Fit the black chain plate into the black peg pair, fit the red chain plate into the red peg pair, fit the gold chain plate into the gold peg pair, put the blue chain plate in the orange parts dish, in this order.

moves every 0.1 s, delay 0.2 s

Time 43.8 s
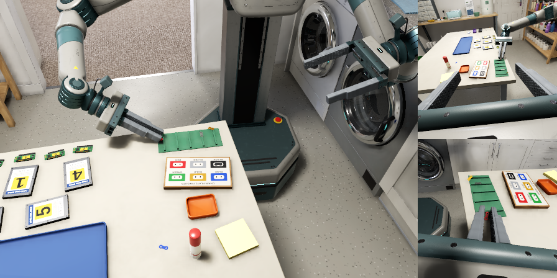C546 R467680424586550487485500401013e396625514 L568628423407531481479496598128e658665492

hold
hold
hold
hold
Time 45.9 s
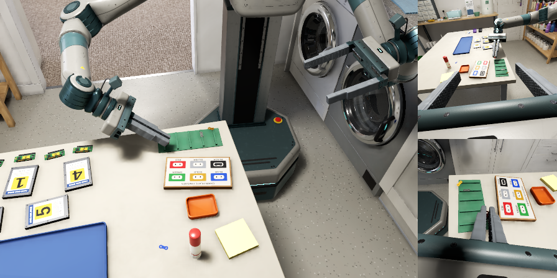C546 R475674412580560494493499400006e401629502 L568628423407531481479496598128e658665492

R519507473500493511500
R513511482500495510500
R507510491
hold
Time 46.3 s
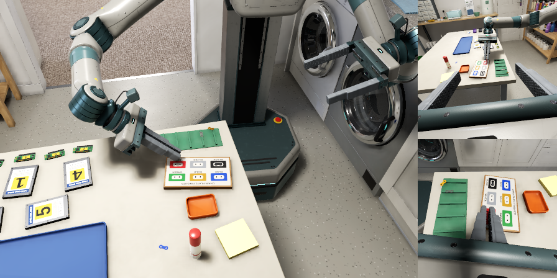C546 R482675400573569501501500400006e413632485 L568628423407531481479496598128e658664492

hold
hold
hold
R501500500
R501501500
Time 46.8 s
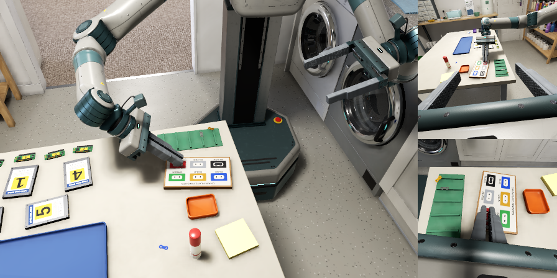C546 R483678399569572502502500400006e416633481 L568628423407531481479496598128e658665492

hold
R501502501
R500502501
hold
R500501501
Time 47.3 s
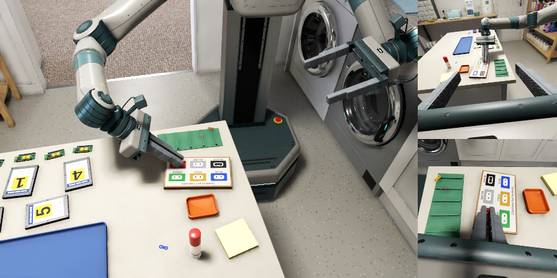C546 R483678398569572502502500400006e416633480 L568628423407531481479496598128e658665492

hold
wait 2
R501499501500500500511
hold
hold
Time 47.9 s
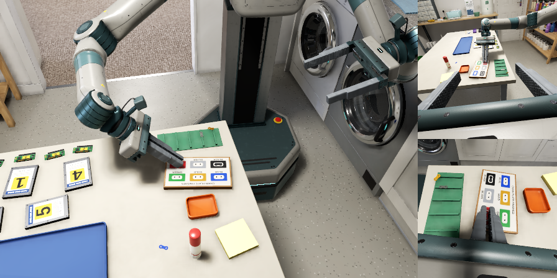C546 R483679398570572501502500400006e416633481 L568628423407531481479496598128e658664492

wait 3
R501494501
R502490502500501500500
R505485509500504499500
R510482518500508496500
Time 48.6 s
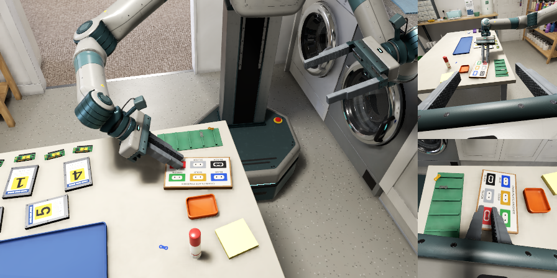C546 R483679399570572502502500400017e416633481 L568628423407531481479496598128e658665492

R518484530500513494500
R524487540500516492500
R530491548501517492500e466487551
R533494554501517491500
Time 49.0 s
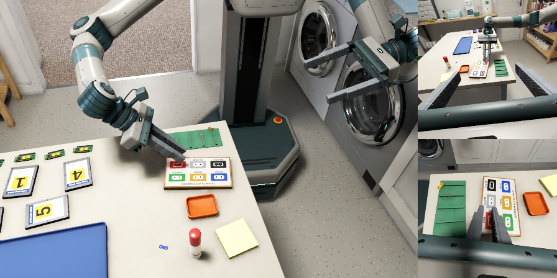C546 R485675402571570496495500400017e411632486 L568628423407531481479496598128e658665492

R535497557501517491500
R535501558501518491500
R531504552501518490500
R526507544501517490500
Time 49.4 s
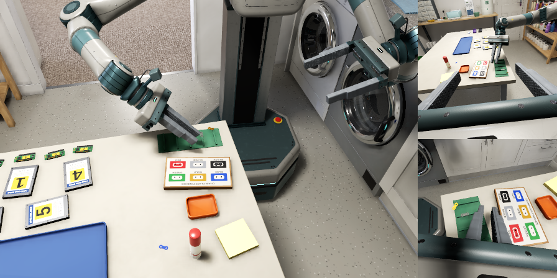C546 R493673416575565484478502402017e401627503 L568628423407531481479496598128e658664492

R520510533501515491500
R514513523500512493500
R509510514500508495500
hold
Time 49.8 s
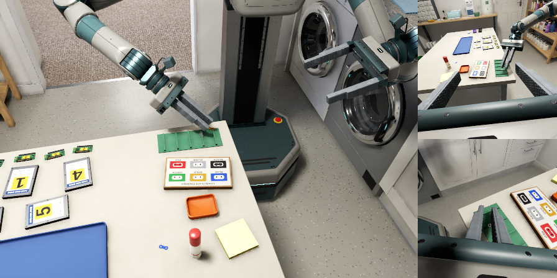C546 R503676432576557469458506410017e395620514 L568628423407531481479496598128e658664492

hold
hold
hold
hold
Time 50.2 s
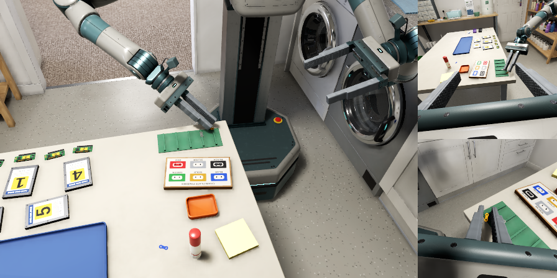C546 R505678435576554463452508413017e394620516 L568628423407531481479496598128e658664492

R501501501500499500495
R501504501
R501505500
R501506501
R501505501
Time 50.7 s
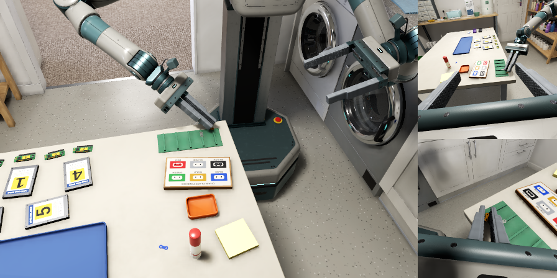C546 R505679435576554464453508412012e394620516 L568628423407531481479496598128e658664492

hold
hold
R501500501
hold
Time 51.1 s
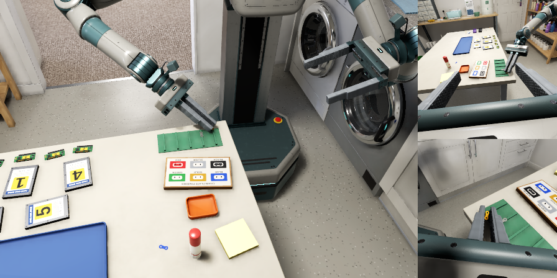C546 R505681435576554464453508412012e394621516 L568628423407531481479496598128e658664492

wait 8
R501499500500500500497
hold
R501499501500500500497
R500499501
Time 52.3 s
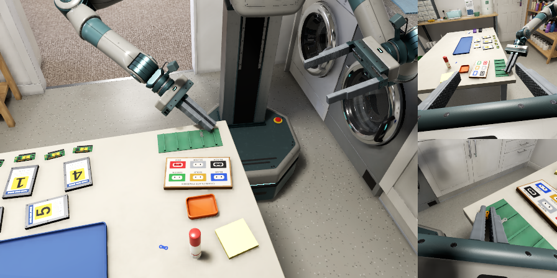C546 R505681435576554464453509412009e394622516 L568628423407531481479496598128e658664492

hold
hold
hold
R501494501500500500509
R501488500500499501500
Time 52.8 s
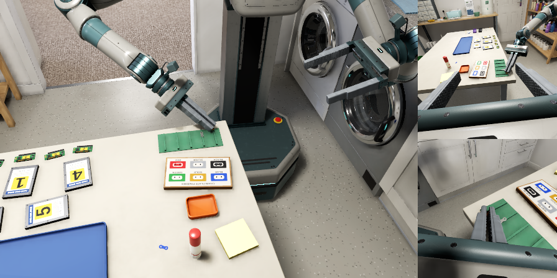C546 R505681435576554464453509412006e394622516 L568628423407531481479496598128e658664492

R500483493499496502500
R498481483499493504500
R496482470499489506500
R494485461500487508500
